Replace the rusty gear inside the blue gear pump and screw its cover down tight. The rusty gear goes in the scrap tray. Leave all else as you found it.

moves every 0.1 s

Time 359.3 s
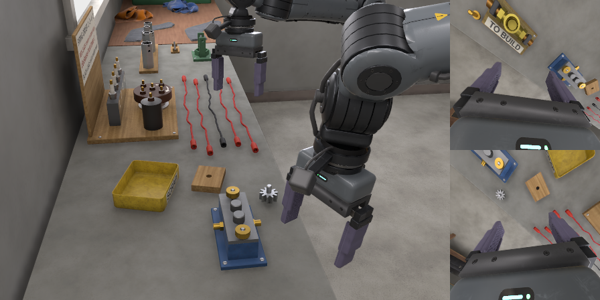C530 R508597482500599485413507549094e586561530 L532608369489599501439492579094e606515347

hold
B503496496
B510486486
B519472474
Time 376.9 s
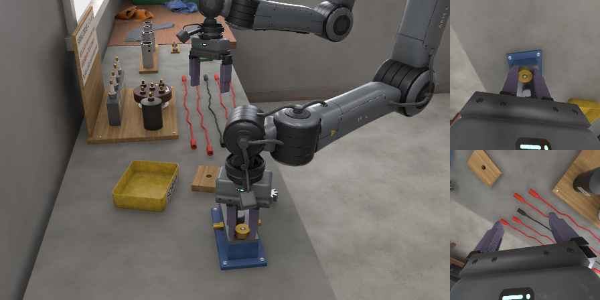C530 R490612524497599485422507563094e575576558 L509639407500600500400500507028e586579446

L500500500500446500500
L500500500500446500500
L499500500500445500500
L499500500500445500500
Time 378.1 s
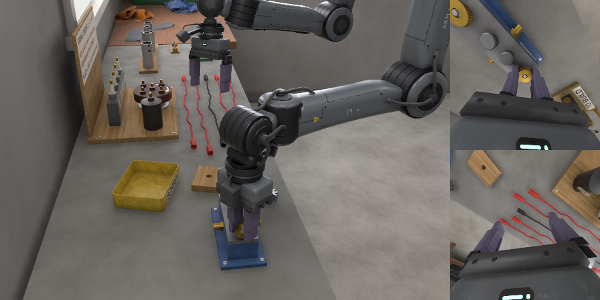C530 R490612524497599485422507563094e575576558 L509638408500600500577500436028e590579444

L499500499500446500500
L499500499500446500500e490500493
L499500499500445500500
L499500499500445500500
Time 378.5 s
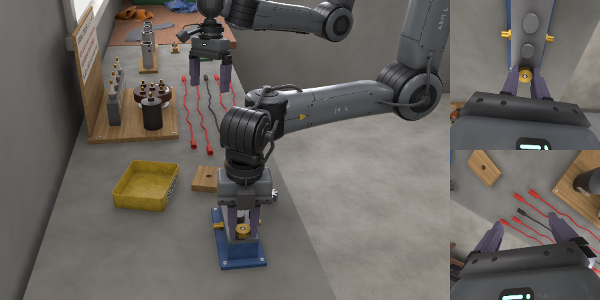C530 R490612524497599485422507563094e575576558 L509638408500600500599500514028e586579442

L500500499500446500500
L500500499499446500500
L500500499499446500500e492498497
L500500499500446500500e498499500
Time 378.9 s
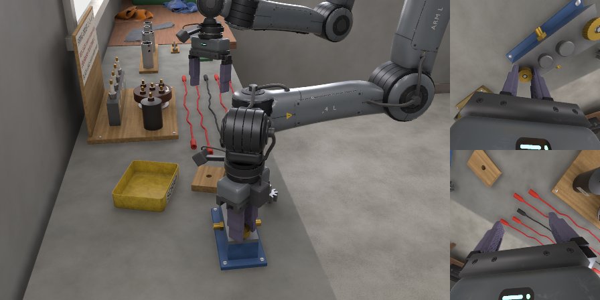C530 R490612524497599485422507563094e575576558 L508638408500600500556500583028e582579440

L500500499500445500500e501500501
L500500499499445500500e500500499
L500500499499446500500e500500499
L500500499500449500510e500500499
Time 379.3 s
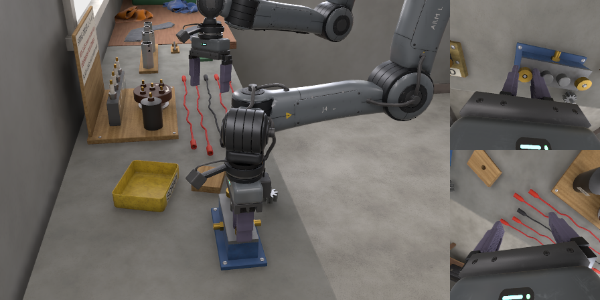C530 R490612524497599485422507563094e575576558 L508638408500600500476500597028e582579440

L500500500500465500507
L500500500499484500500
L500500500500494500500
hold
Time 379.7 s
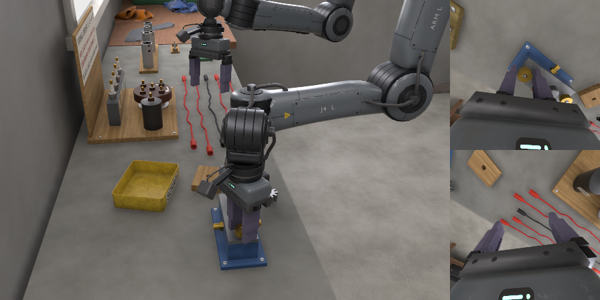C530 R490612524497599485422507563094e575576558 L508638408500600500445500583035e581579439

hold
hold
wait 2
L500500500500513500500
L500500500500527500500
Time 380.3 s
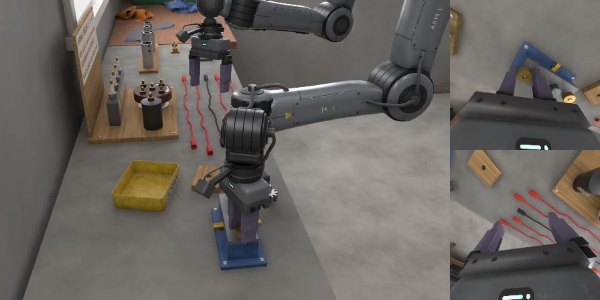C530 R490612524497599485422507563094e575576558 L508638407500600500457500590035e582579440

L501500500500539500500
L500500500500549500500
L500500500500554500500
L500500500500554500500
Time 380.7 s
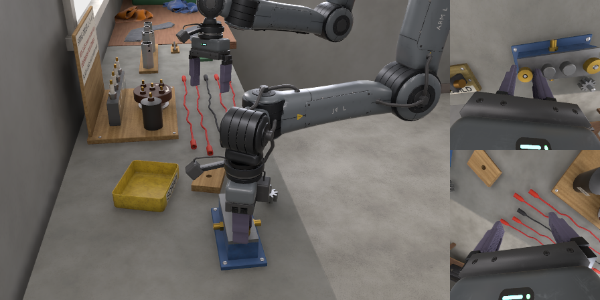C530 R490612524497599485422507563094e575576558 L509638408501600500530500595035e586579441

L500500500500554501500
L500500500500554501500
L500500500500554500500
L500499500500554500500
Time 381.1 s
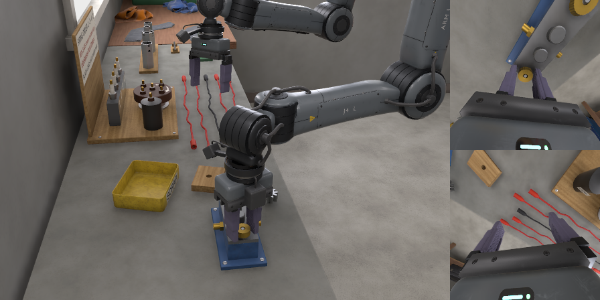C530 R490612524497599485422507563094e575576558 L508638407500600500591500542035e589580444

L500500500500554500500
L500501500500554500500
L500500500500555500500
L500499500500555500500
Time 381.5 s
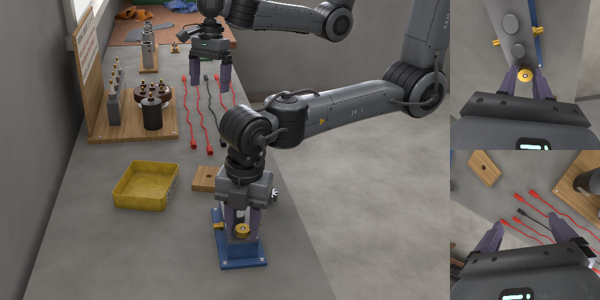C530 R490612524497599485422507563094e575576558 L509638407500600499592500460035e591580445

L500500500500554500500
L500500500500554500500
L500500500500554500500
L500500500500554499500
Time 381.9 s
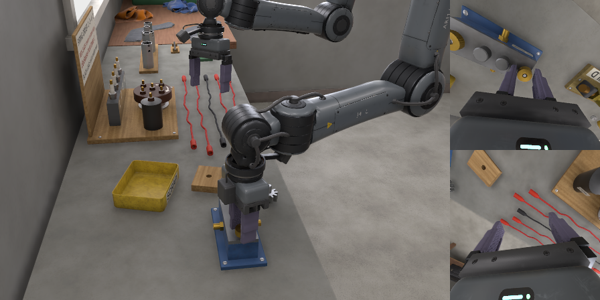C530 R490612524497599485422507563094e575576558 L509638407500600499532500405035e590580447

L500500500500554499500
L500500500500554500500
L500500500500554500500e488499499
L500500500500555500500
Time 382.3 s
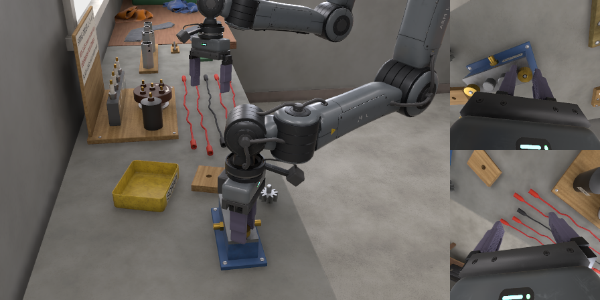C530 R490612524497599485422507563094e575576558 L509638407500600499451499413035e587580446

L499500499500555500500
L500500501500554499500
L500500501500554499500
L500500500500554499500
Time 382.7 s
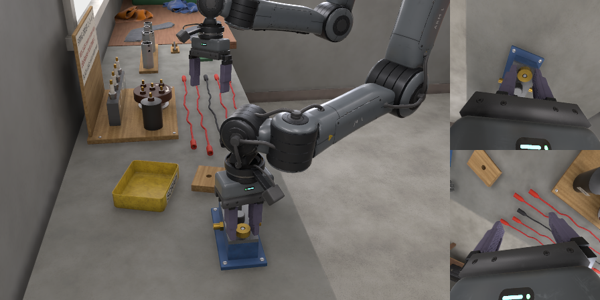C530 R490612524497599485422507563094e575576558 L509638408500600499402500478035e582579444

L500500499500554500500e494499498
L500500500501554500500e499499501
L501500501501554499500e499500502
L500500500500554500500e500500500
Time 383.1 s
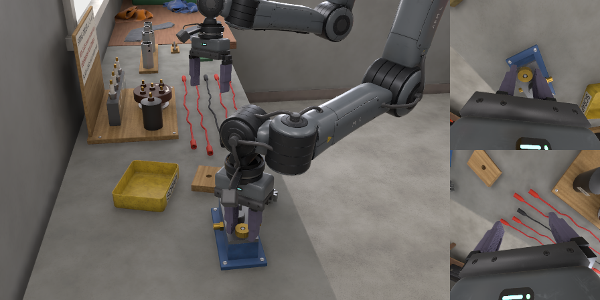C530 R490612524497599485422507563094e575576558 L509638408500600500418500557035e580579444

L500500500500555500500e500501499
L500500500500552500486e500500500
L499500500500535500500
L500500500500516500500
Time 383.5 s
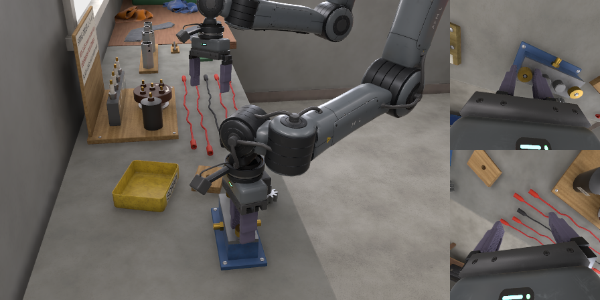C530 R490612524497599485422507563094e575576558 L509638407500600500468500595035e580579443

L500500500500505500500
L500500500
L500500499500500500500
hold
L500500500500500500491
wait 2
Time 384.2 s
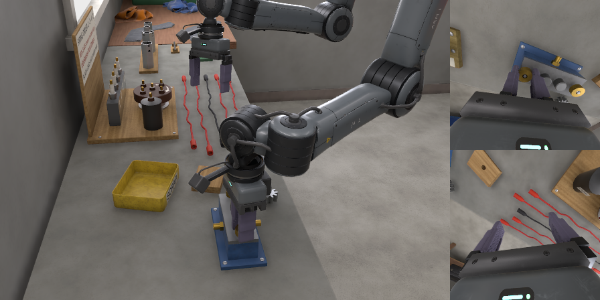C530 R490612524497599485422507563094e575576558 L509638408500600500470500595028e579579443

L500500500500488500500
L500500500500474500500
L500500500500460500500
L500500500500450500500
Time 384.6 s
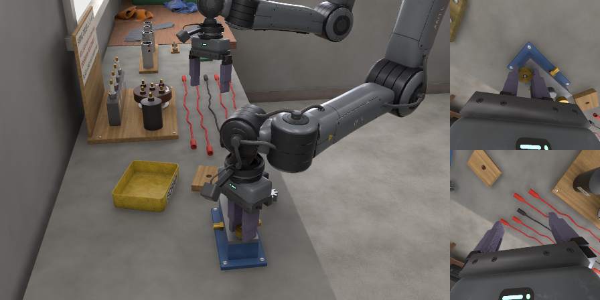C530 R490612524497599485422507563094e575576558 L509638407500600500430500572028e582579444

L500500500500446500500
L500500500500446500500
L500500500500446500500
L500500500500446500500
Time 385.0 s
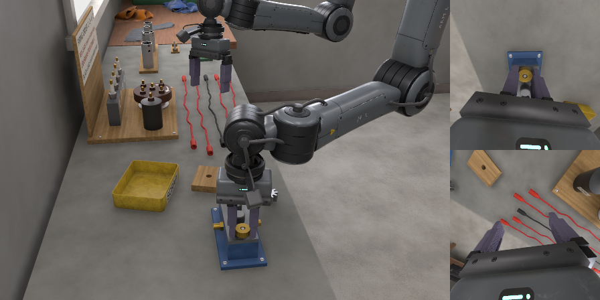C530 R490612524497599485422507563094e575576558 L509638407500600500400500496028e586579446

L500500500500446500500
L500500500500445500500
L500500500500446500500
L499500500500446500500
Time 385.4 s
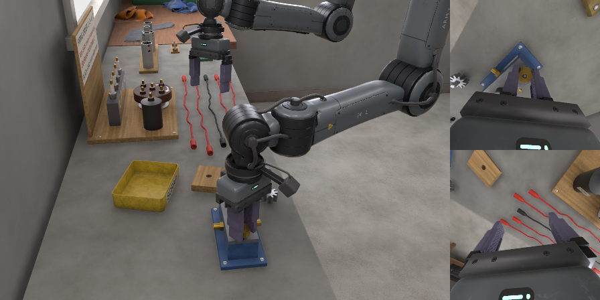C530 R490612524497599485422507563094e575576558 L509638407500600500435500424028e589580447

L499500500500445500500
L499500500500445500500
L499500500500446500500
L499500499500446500500
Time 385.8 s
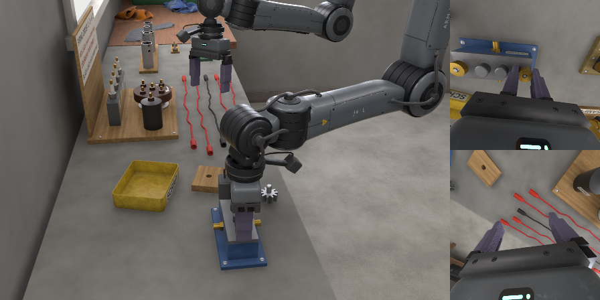C530 R490612524497599485422507563094e575576558 L509638408500600500514500401028e591580446

L499500499500446500500
L499500499500445500500
L499500499500445500500
L499500499500446500500
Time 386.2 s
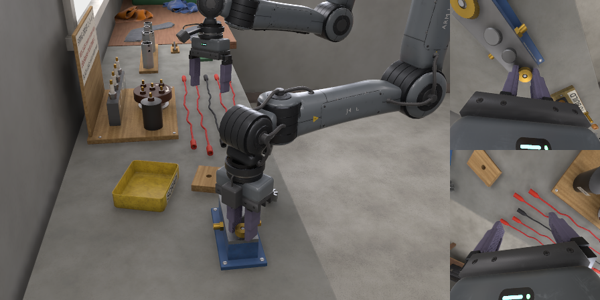C530 R490612524497599485422507563094e575576558 L509638408500600500583500444028e590580444

L499500499500446500500e492499492
L499500499500445500500
L500500499500446500500
L500500499500446500500
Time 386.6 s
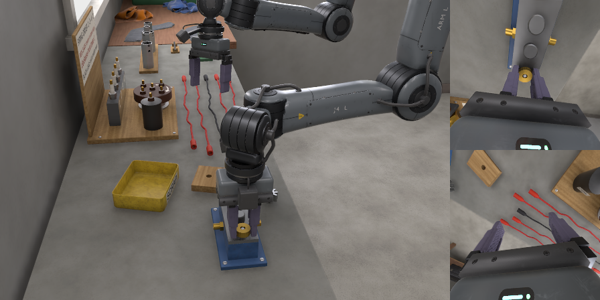C530 R490612524497599485422507563094e575576558 L509638408500600500599500514028e586579441

L500500499500446500500
L500500499500445500500
L500500499500445500500e492499496
L500500499500446500500e498499499
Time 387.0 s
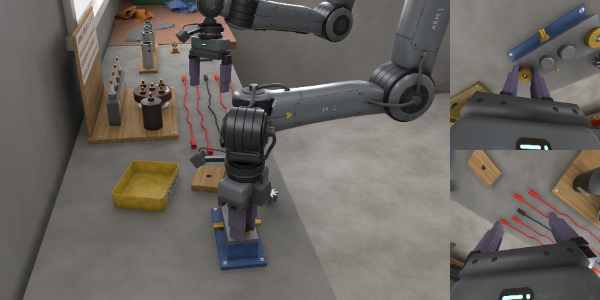C530 R490612524497599485422507563094e575576558 L509638408500600500547500588028e582579439

L500500499500446500500e500500500
L500500499500446500500e500500500
L500500499500446500500e501500500
L500500499500448500510e500500500
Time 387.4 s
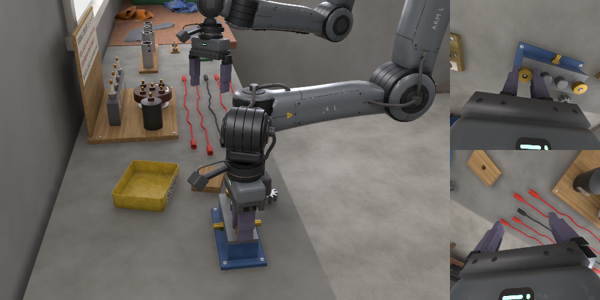C530 R490612524497599485422507563094e575576558 L509638408500600500476500597028e582579439

L500500500500465500507
L500500500500484500500
L500500500500494500500
hold
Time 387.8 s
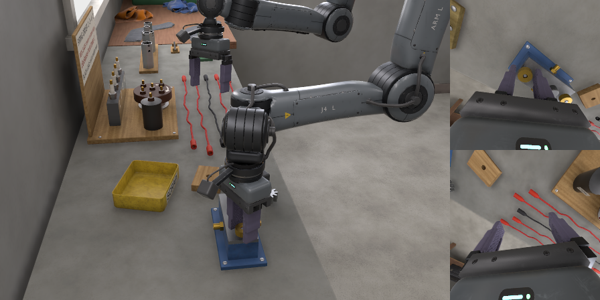C530 R490612524497599485422507563094e575576558 L509638407500600500445500583038e582579439

hold
L500500500
hold
hold
hold
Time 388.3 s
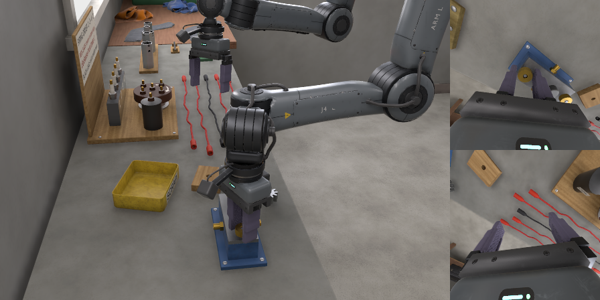C530 R490612524497599485422507563094e575576558 L509638407500600500445500583035e582579439

L500500500500513500500
L500500500500527500500
L500500500500539500500
L500500500500549500500
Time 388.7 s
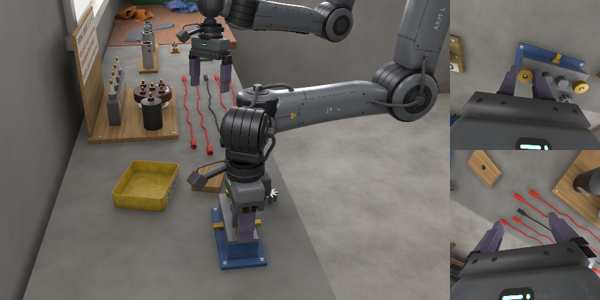C530 R490612524497599485422507563094e575576558 L508638407500600500488500599035e584579440

L500500500500554500500
L501500500500554500500
L500500500500554500500
L500500500500554500500
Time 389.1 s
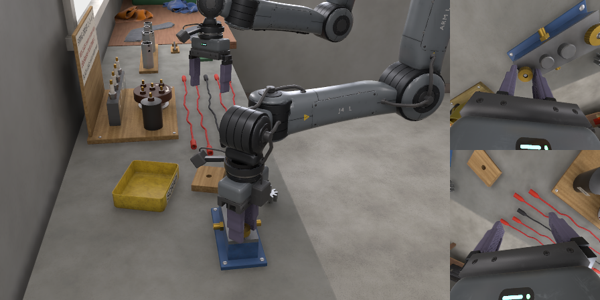C530 R490612524497599485422507563094e575576558 L509638407501600500566500575035e588580442

L500500501500554501500
L500500500500554501500
L500500500500554500500
L500500500500554499500
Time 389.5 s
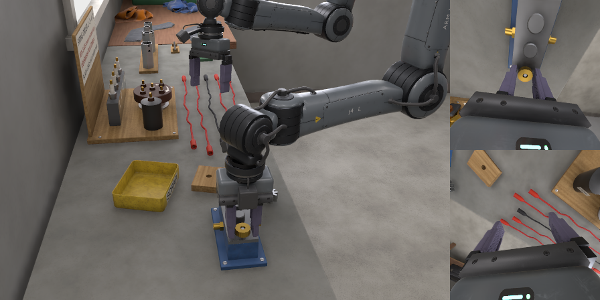C530 R490612524497599485422507563094e575576558 L509638407500600499600500501035e590580444

L500500500500554499500
L500500500501554500500
L500500500501555500500
L500500500500554500500
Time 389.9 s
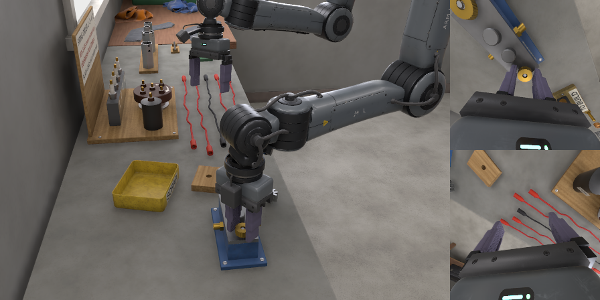C530 R490612524497599485422507563094e575576558 L509638407500600500575500434035e590580446

L500500500500554500500
L500500500500555500500
L500500500500554500500
L500500500500554500500
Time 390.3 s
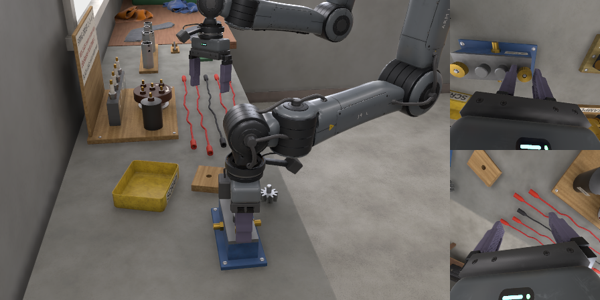C530 R490612524497599485422507563094e575576558 L509638407500600500491500400035e589580447

L499500500500554500500e488499498
L499500500500554500500
L500500500500555499500
L501500500500554499500
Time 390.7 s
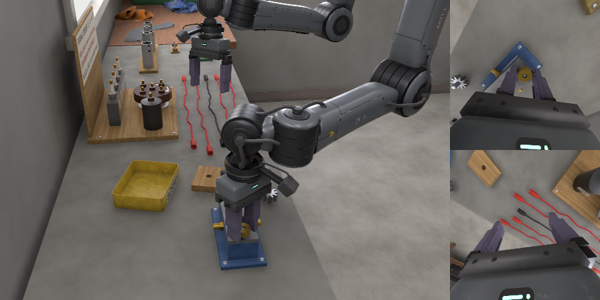C530 R490612524497599485422507563094e575576558 L509638408500600499420500440035e584579446

L500500500500554500500
L499500500500554500500
L500500500500554500500e492498498
L500499500501554500500e497500502
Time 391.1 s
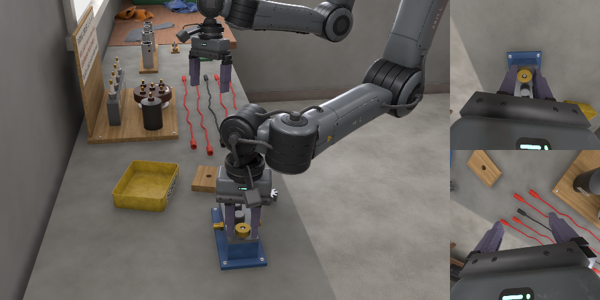C530 R490612524497599485422507563094e575576558 L508638407499600500402500519035e580579444

L501500501500554499500e499500502
L500500501500554499500e500500500
L500500500500555500500e500500500
L500500500500552500487e500500500
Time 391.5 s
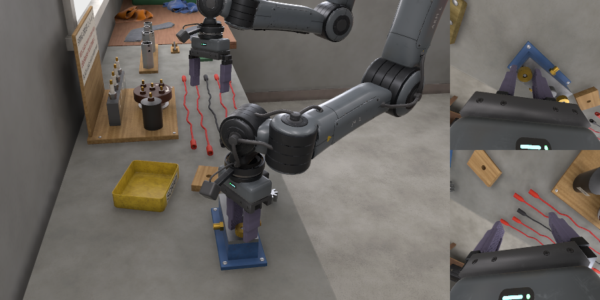C530 R490612524497599485422507563094e575576558 L509638408500600500448500585035e580579444

L500500500500535500500
L500500500500516500500
L500500500500506500500
hold
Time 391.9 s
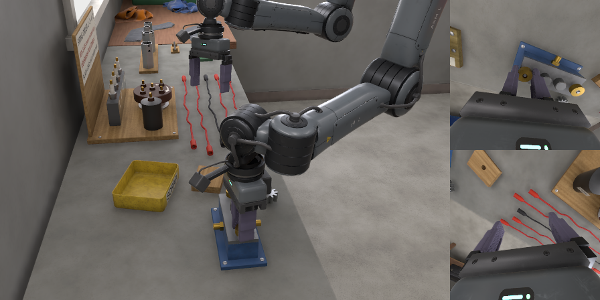C530 R490612524497599485422507563094e575576558 L509638408500600500470500596028e579579444

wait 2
L500500500500499500490
hold
L500500500500500500500
hold
L500500500500498500500
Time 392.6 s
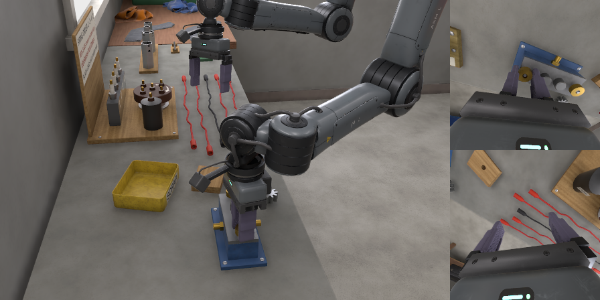C530 R490612524497599485422507563094e575576558 L509638408500600500470500595028e579579444

L500500500500488500500
L500500500500475500500
L500500500500461500500
L500500500500451500500
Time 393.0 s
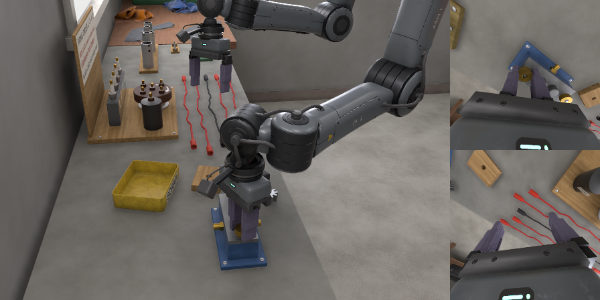C530 R490612524497599485422507563094e575576558 L509638408500600500438500578028e582579445

L500500500500447500500
L500500500500445500500
L500500500500445500500
L500499500500446500500
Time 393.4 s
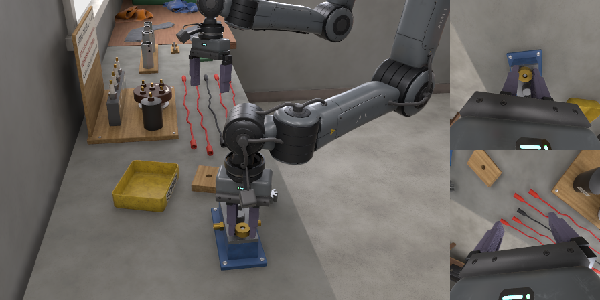C530 R490612524497599485422507563094e575576558 L509638408500600500400500506028e586579447

L500499500500446500500
L500499500500446500500
L500499500500446500500
L500499500500446500500
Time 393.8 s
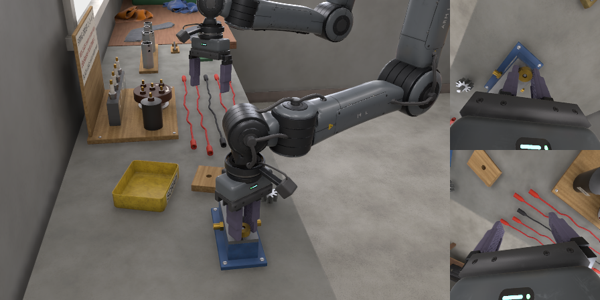C530 R490612524497599485422507563094e575576558 L509638408500600500428500430028e589580447

L500499500500446500500
L500499500500445500500
L500499500500445500500
L500499500500446500500
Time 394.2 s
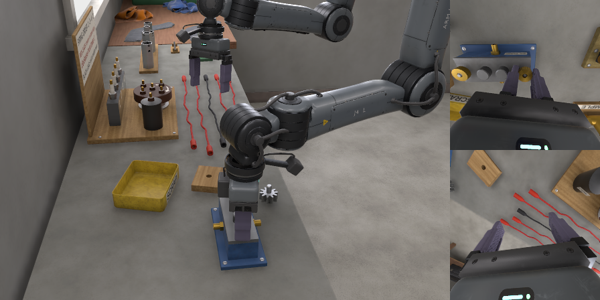C530 R490612524497599485422507563094e575576558 L509638408500600500504500400028e591580446

L500499500500446500500
L500499500500446500500
L500498500500446500500
L500498500500445500500
